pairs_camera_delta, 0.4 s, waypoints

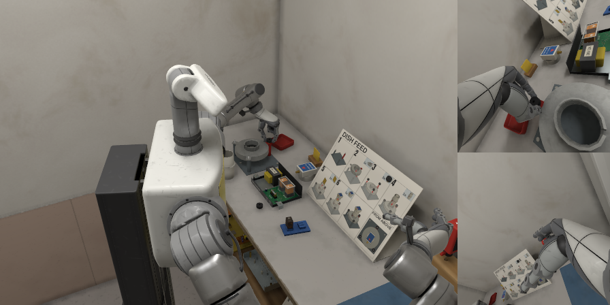R 438 149 1066, -9 -33 94, 99 3 10, 104, tips 9 -10 133, 25 112 135, 7 113 135, -11 113 131. L 182 -58 2020, 4 83 55, -96 -13 26, 9, tips 16 -34 134, 17 -69 135, 7 -48 68, -11 -46 60. Base. Camera 1165, -4 -83 -55

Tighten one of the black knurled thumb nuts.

R: position x=+0 y=+0 z=+0 rotation rx=+0.1 ry=+0.0 rz=-0.1 | L: position x=+0 y=-1 z=-1 rotation rx=+0.0 ry=+0.2 rz=+0.3 grip=+1 thumb thumb_x=+0 thumb_y=+1 thumb_z=+0 index index_x=+0 index_y=-1 index_z=+0 middle middle_x=+0 middle_y=+0 middle_z=+0 ring ring_x=+0 ring_y=+0 ring_z=+0 | base forward=+0 left=+0 turn_left=+0.0
